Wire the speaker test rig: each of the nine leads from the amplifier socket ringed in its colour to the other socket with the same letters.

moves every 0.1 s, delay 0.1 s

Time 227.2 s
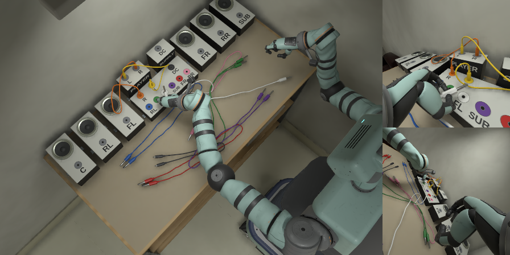C571 R575800428475597505406474522012t514522590i514557592m506536562e637827404 L475838403484581556596500528003t515472590i515451592m505463553e524799312

L501487498490514498500
L502487499490515498500
L503488498489515499500
L503488498489515500500
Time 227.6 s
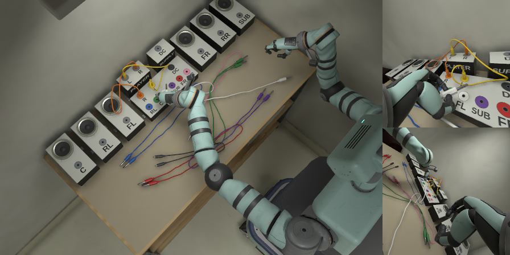C571 R575800428475597505406474522012t514522590i514557592m506536562e637827403 L475833403497589546600500507003t515472590i515451592m505462553e522794312

L502489498489515500500
L502489498489515501500
L503489498489515502500
L504489499490515502500
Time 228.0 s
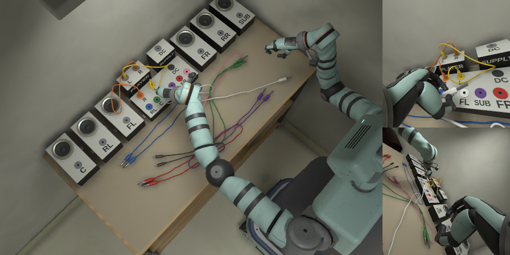C571 R575800428475597505406474522012t514522590i514557592m506536562e637827403 L476829402505596529599500484003t515472590i515451592m505462553e523789314

L504491498490515503500
L503491498490515504500
L504493498490514504500
L505495498490514504500
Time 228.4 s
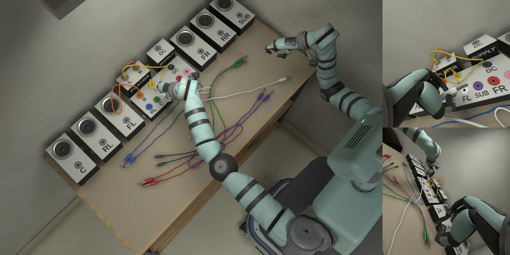C571 R575800428475597505406474522012t514522590i514557592m506536562e637827403 L477826402505599513592500461003t515472590i515451592m505462553e526785317

L504496497490515505500
L505496497491515506500t501490495
L505496497491515507500
L505496497491515507500
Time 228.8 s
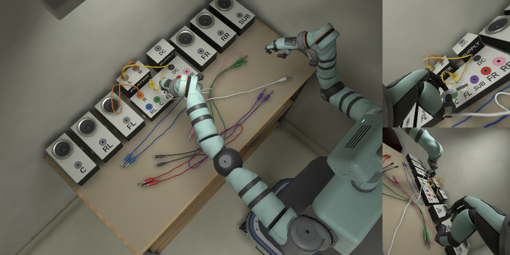C571 R575800428475597505406474522012t514522590i514557592m506536562e637827403 L478825402498600497581500442003t515472590i515451592m505462553e529782321

L505496497492515507500
L505496496493515507500
L505497496493515508500
L505497496493515509500
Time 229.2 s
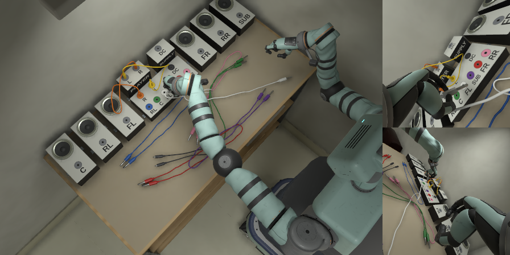C571 R575800428475597505406474522012t514522590i514557592m506536562e637827403 L480824402485598487565500424003t515472590i515451592m505462553e528782320

L506497496494515509500
L505496496495515509500e491502492
L505497496495515509500e492500492
L505497496495514509500
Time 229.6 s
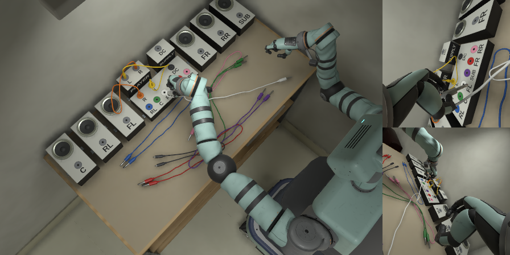C571 R575800428475597505406474522012t514522590i514557592m506536562e637827403 L481823401467593483546500411003t515472590i515451592m505462553e524784316

L505497496496515510500
L505497497497515510500
L504497497497515510500
L504497496498515510500i502511494
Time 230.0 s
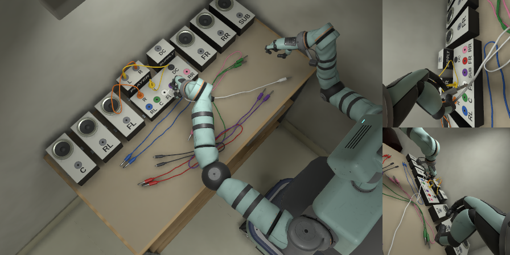C571 R575800428475597505406474522012t514522590i514557592m506536562e637827403 L482822401450586487525500403003t515472590i515451592m505462553e520785311

L503498498499515510500
L500500500499515511500
L495502504500515511500
L491504509500515510500
